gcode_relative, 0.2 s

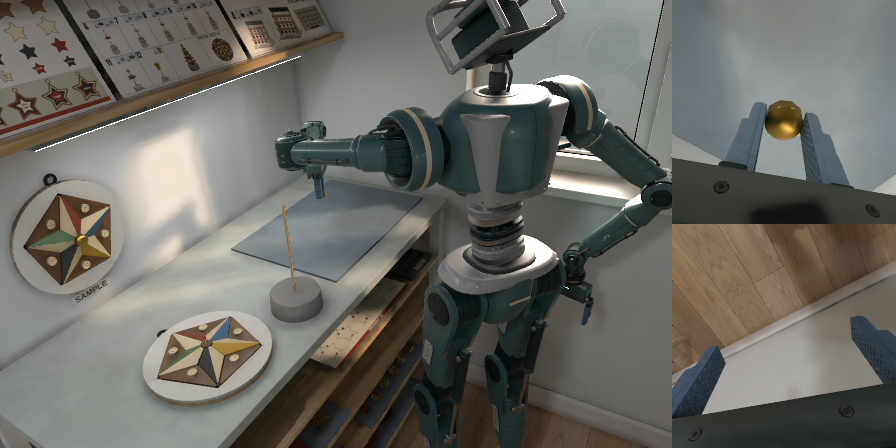R 39 -333 635, 0 2 -100, 95 33 1, 110. L 565 245 983, 1 0 -100, -85 53 -1, 31. Base. Camera -879 750 1700, 82 -31 -48, -39 -92 -8

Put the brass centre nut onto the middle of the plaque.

T2 G91 G1 X-20.6 Y46.5 Z14.7 A0.1 B-0.1 C10.7 S27.4
